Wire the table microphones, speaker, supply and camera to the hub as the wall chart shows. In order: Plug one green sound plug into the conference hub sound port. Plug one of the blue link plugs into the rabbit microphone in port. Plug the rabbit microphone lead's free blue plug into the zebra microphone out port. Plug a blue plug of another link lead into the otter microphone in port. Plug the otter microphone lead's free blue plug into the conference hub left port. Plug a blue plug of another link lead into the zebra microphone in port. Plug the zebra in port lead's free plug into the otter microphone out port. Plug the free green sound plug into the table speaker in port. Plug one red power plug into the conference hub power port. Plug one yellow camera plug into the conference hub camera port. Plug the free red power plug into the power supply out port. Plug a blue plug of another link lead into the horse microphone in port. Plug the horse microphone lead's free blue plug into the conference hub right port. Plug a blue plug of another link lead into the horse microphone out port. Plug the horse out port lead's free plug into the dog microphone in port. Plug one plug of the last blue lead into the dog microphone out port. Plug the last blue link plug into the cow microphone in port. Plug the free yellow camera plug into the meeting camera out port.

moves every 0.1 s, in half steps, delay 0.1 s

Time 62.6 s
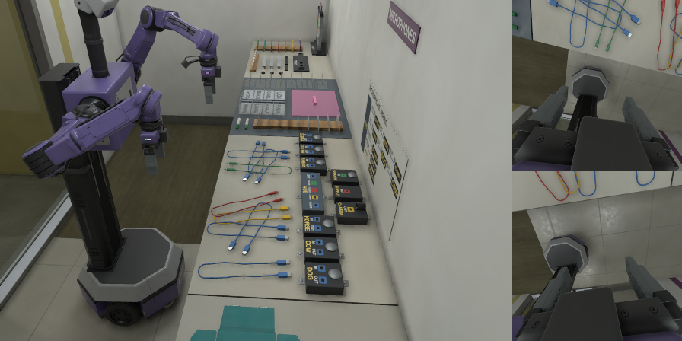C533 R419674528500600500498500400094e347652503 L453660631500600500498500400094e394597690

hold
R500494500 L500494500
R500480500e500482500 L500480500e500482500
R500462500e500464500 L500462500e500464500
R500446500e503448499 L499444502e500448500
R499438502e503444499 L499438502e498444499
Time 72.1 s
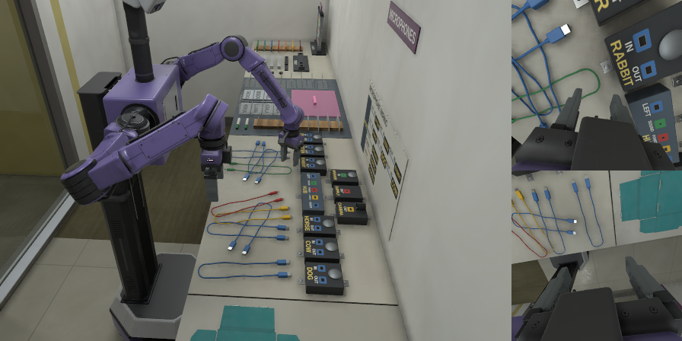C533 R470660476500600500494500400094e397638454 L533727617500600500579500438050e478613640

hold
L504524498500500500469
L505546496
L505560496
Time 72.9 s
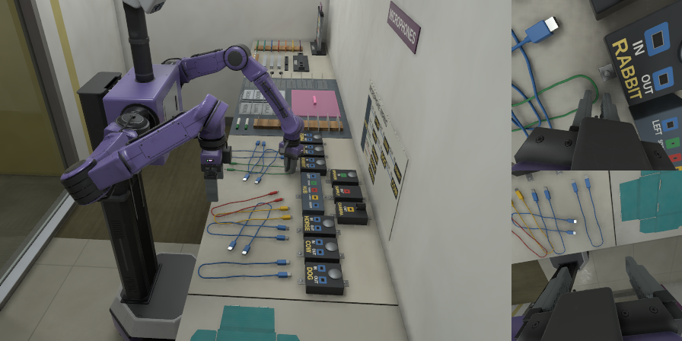C533 R470660476500600500494500400094e397638454 L534738617500600500579500438019e481622638

hold
hold
hold
L500500500500500500481
hold
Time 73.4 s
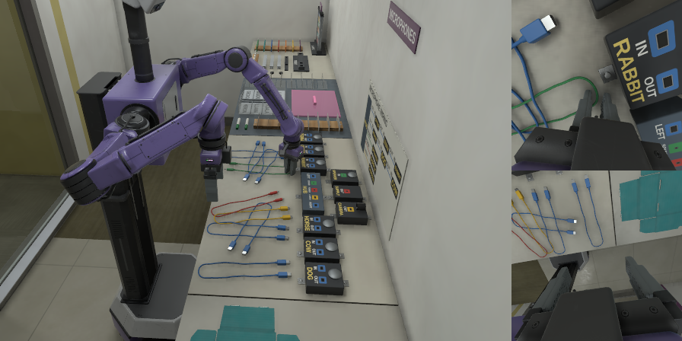C533 R470660476500600500494500400094e397638454 L534739617500600500579500438014e481622638

hold
hold
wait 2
L497488501501500503500
L497472501
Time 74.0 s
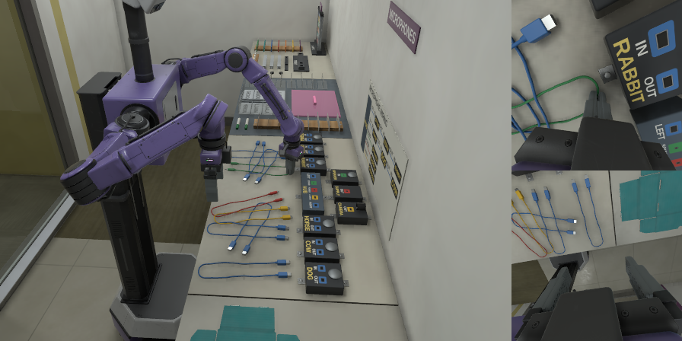C533 R470660476500600500494500400094e397638454 L534739617500600500579500438003e481622638

L494444501501500506500
L492418502503498509500
L487384501503498514500
L483356503505500518500
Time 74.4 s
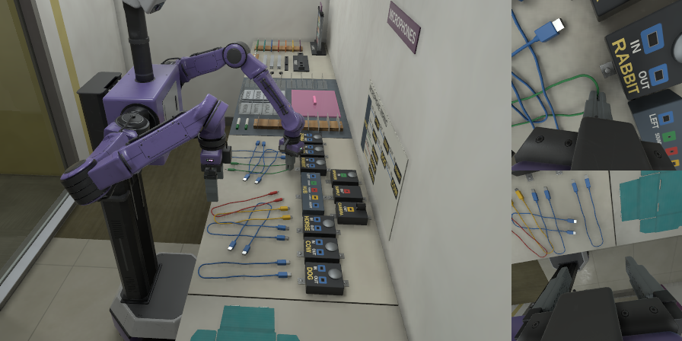C533 R470660476500600500494500400094e397638454 L533730617497600501579503439003e478615639

L479330503506500520500e459420523
L473316504506500523500
L463310505507500526500
L452308504507500526500
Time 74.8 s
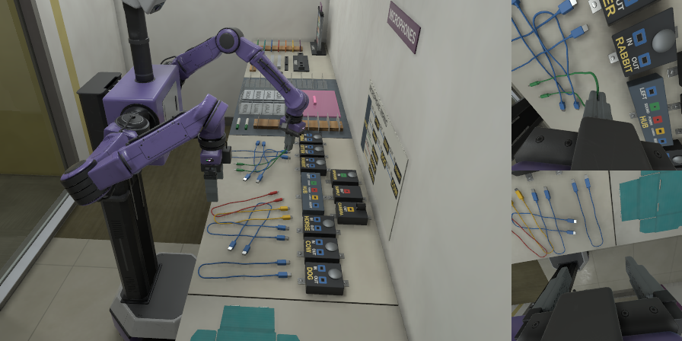C533 R470660476500600500494500400094e397638454 L530702617486599504578513439003e471601642

L438310507506500528500
L426314507506500528500
L416326507506500528500e439440517
L414342508507500526500e441448517
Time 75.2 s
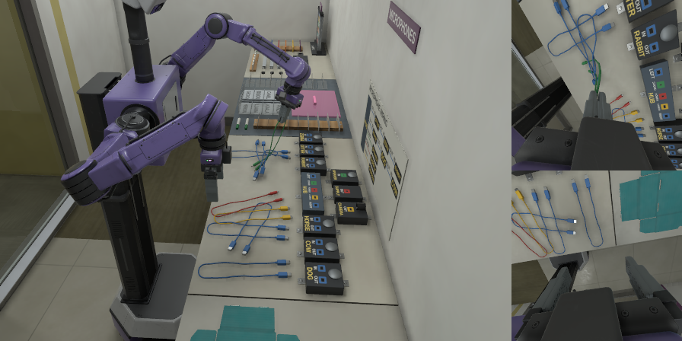C533 R470660476500600500494500400094e397638454 L520671618472596507575526440003e460589644

L421366508506500523500
L434390509506500520500
L451420506505502515500
L466444504502502511500
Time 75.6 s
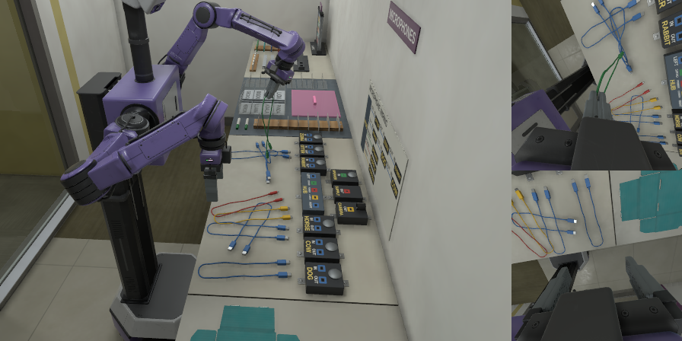C533 R470660476500600500494500400094e397638454 L507650619461592510572537441003e452583646

L480470501
hold
L497496501
hold
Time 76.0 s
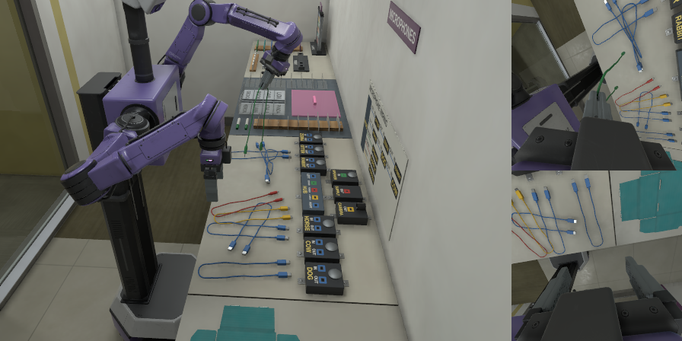C533 R470660476500600500494500400094e397638454 L504644620458590511570540440003e451582646

hold
hold
hold
hold
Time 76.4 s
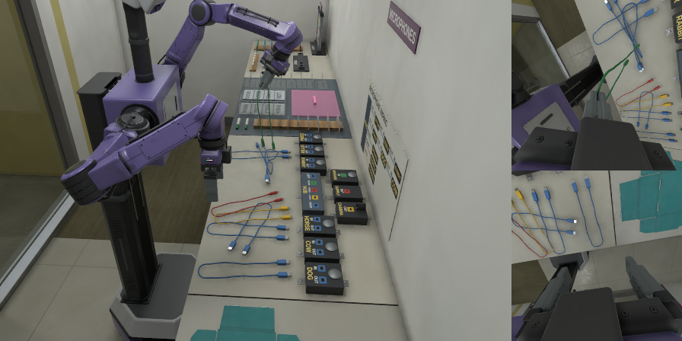C533 R470660476500600500494500400094e397638454 L504644620458590511570540440003e451582646

hold
hold
hold
hold
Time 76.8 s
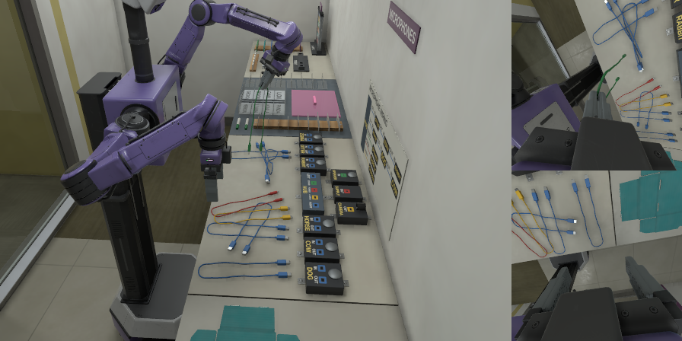C533 R470660476500600500494500400094e397638454 L504644620458590511570540440003e451582646

hold
hold
hold
hold
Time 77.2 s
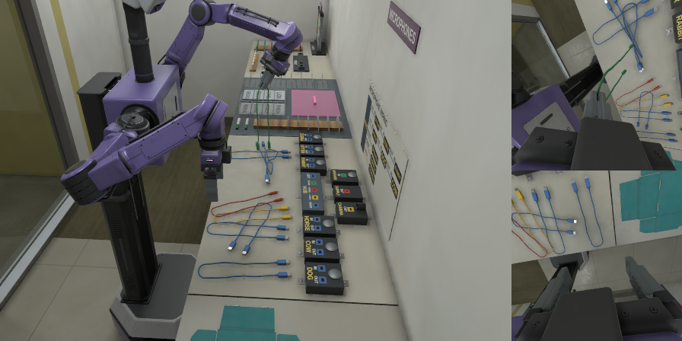C533 R470660476500600500494500400094e397638454 L504644620458590511570540440003e451582646

hold
hold
hold
hold
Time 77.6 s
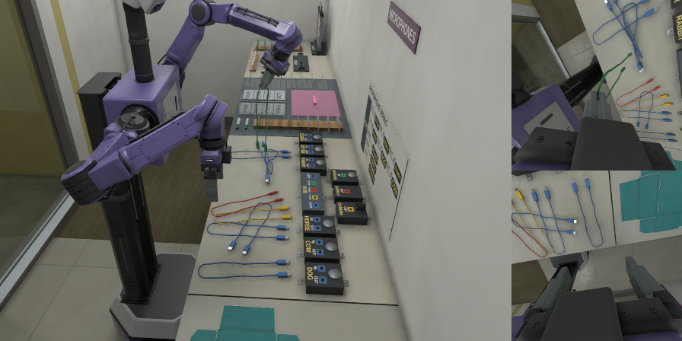C533 R470660476500600500494500400094e397638454 L504644620458590511570540440003e451582646

hold
hold
hold
hold
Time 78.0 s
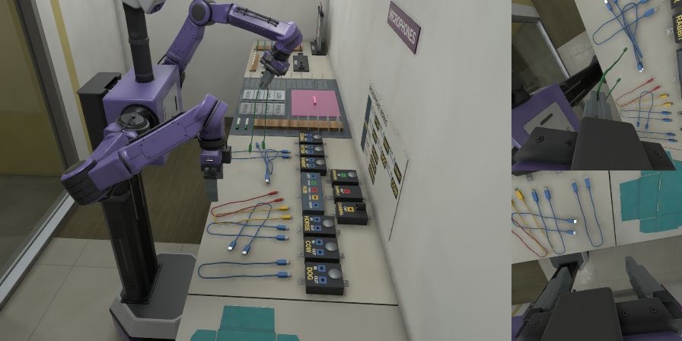C533 R470660476500600500494500400094e397638454 L504644620458590511570540440003e451582646

hold
hold
hold
hold
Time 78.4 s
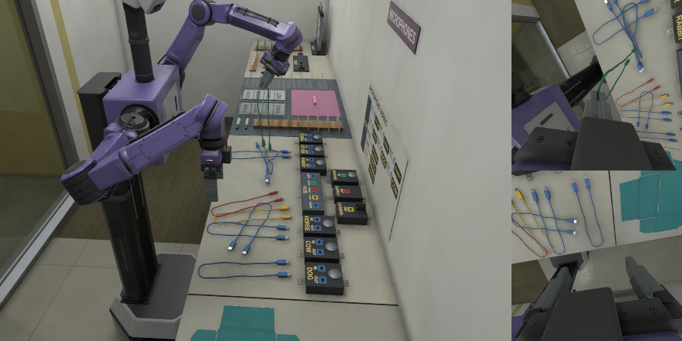C533 R470660476500600500494500400094e397638454 L504644620458590511570540440003e451582646

hold
hold
hold
hold
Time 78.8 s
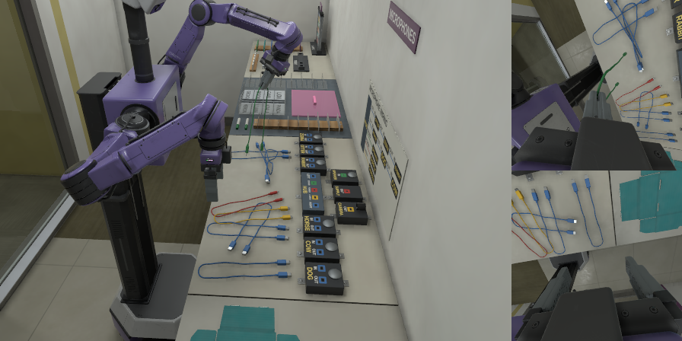C533 R470660476500600500494500400094e397638454 L504644620458590511570540440003e451582646

hold
hold
hold
hold
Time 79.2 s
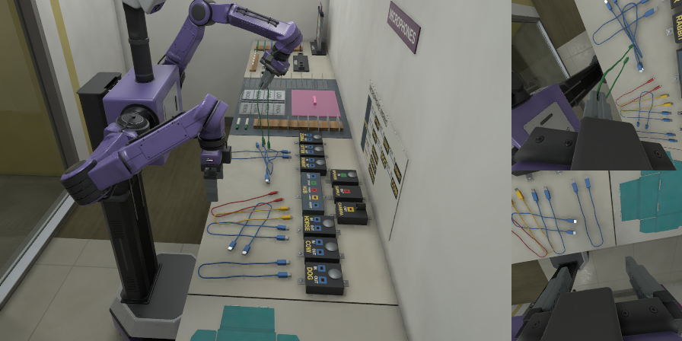C533 R470660476500600500494500400094e397638454 L504644620458590511570540440003e451582646

hold
hold
hold
hold
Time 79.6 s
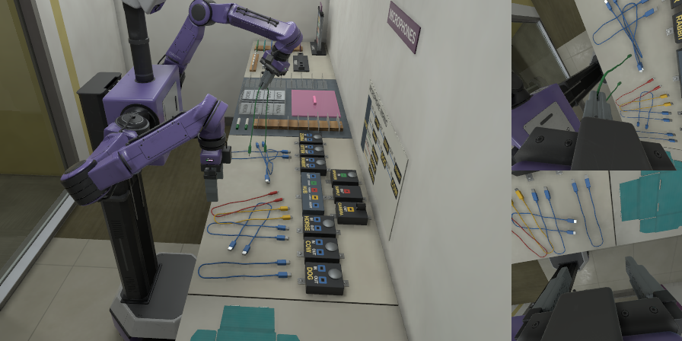C533 R470660476500600500494500400094e397638454 L504644620458590511570540440003e451582646

hold
hold
hold
hold
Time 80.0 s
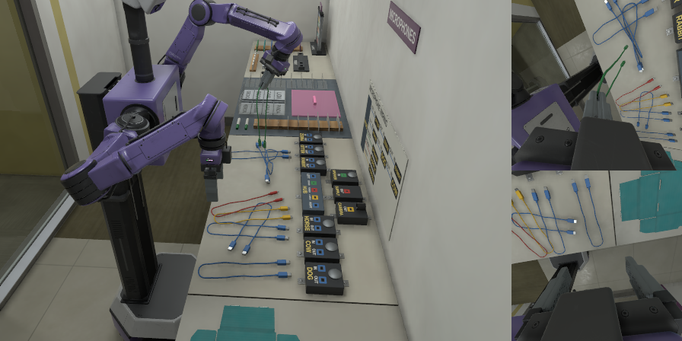C533 R470660476500600500494500400094e397638454 L504644620458590511570540440003e451582646

hold
hold
hold
hold
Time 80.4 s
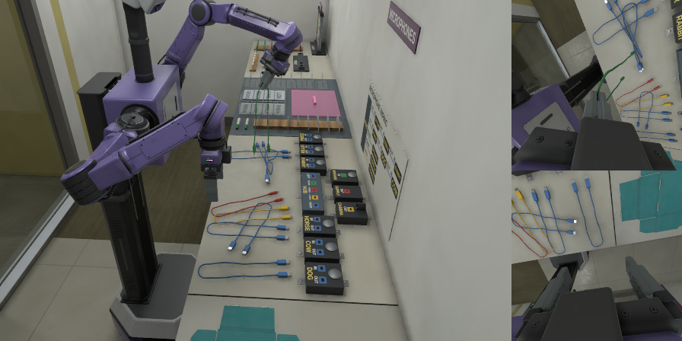C533 R470660476500600500494500400094e397638454 L504644620458590511570540440003e451582646

hold
hold
hold
hold
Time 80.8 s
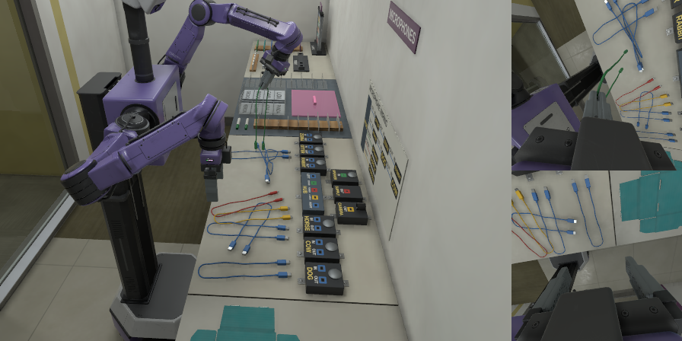C533 R470660476500600500494500400094e397638454 L504644620458590511570540440003e451582646

hold
hold
hold
hold
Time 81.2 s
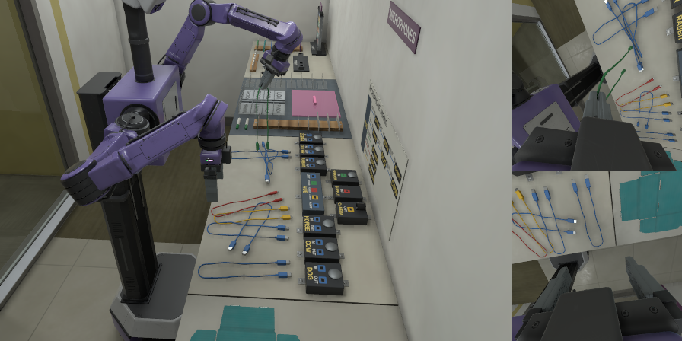C533 R470660476500600500494500400094e397638454 L504644620458590511570540440003e451582646

hold
hold
hold
hold
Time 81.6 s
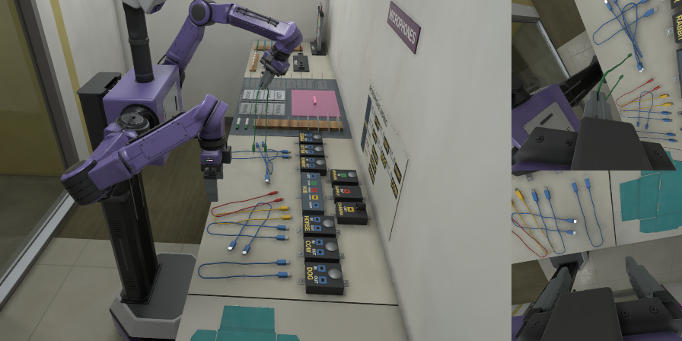C533 R470660476500600500494500400094e397638454 L504644620458590511570540440003e451582646

hold
hold
hold
hold
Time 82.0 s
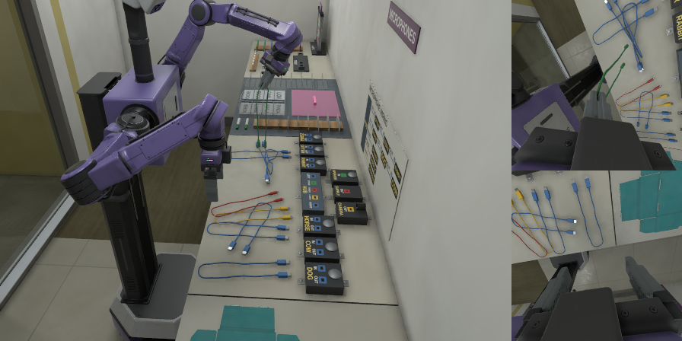C533 R470660476500600500494500400094e397638454 L504644620458590511570540440003e451582646

hold
hold
hold
hold
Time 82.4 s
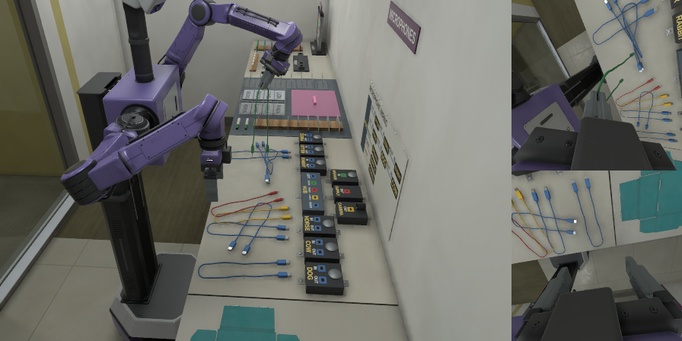C533 R470660476500600500494500400094e397638454 L504644620458590511570540440003e451582646

hold
hold
hold
hold
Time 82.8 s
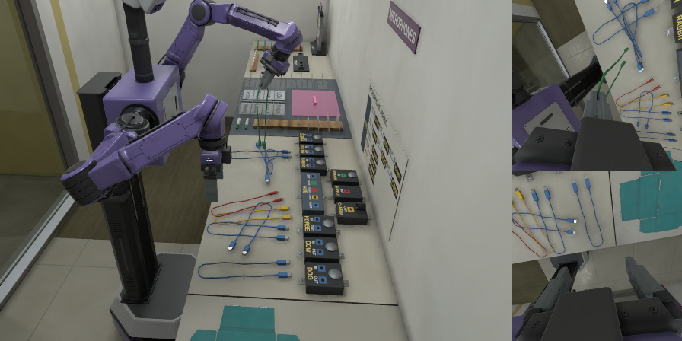C533 R470660476500600500494500400094e397638454 L504644620458590511570540440003e451582646

hold
hold
hold
hold
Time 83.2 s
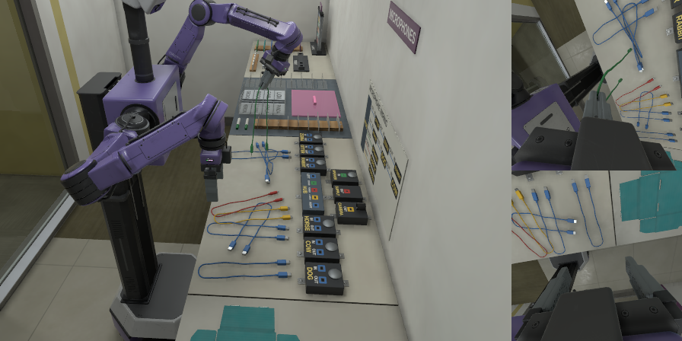C533 R470660476500600500494500400094e397638454 L504644620458590511570540440003e451582646

hold
hold
L493502496503498499500
L487506491506494499500
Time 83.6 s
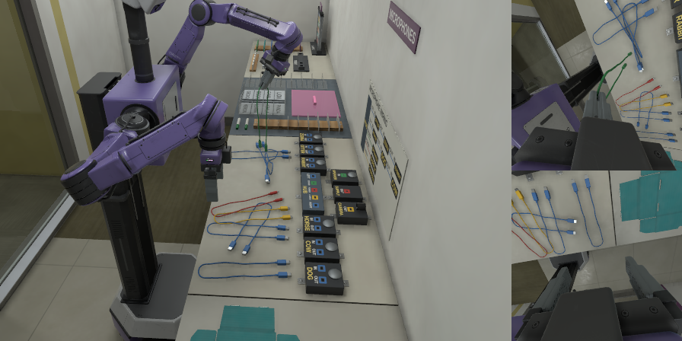C533 R470660476500600500494500400094e397638454 L504644620458590511570540440003e450582646

L473512480509490497500
L460516469512486493500
L444522458517480492500
L431528448521476490500
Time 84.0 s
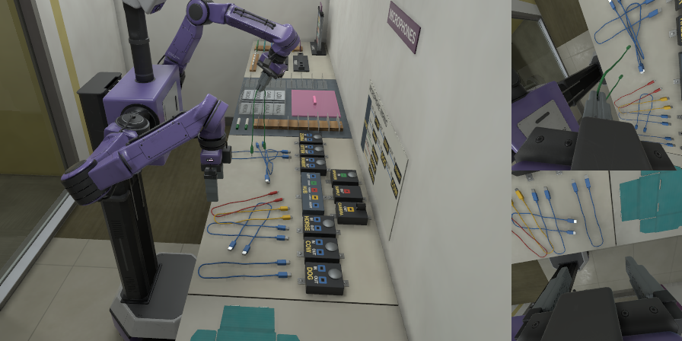C533 R470660476500600500494500400094e397638454 L499647616459590514574541447003e446580642

L416536438525470488500e444480458
L405544430529466485500e451482473
L400546427530464484500e457486479
L402546426529464481500e467492478
